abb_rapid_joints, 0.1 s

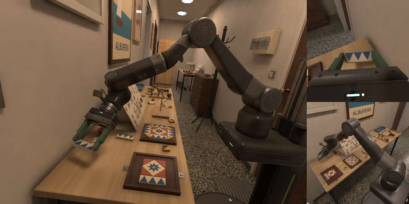R joints -12 64 52 62 47 88, 768 270 89, 32 73 -60, 92 -40 0, 79. Torso joints 509. Camera 560 724 389, 0 -96 -29, -100 -3 9
MoveAbsJ [-12.2,63.5,51.7,62.0,47.0,88.2], vmax, fine, tool0;
g_MoveTo 78.9;
Set_torso [509.1];

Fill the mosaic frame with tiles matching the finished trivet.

MoveAbsJ [-14.2,61.2,56.8,64.7,37.5,92.7], vmax, fine, tool0;
g_MoveTo 69.0;
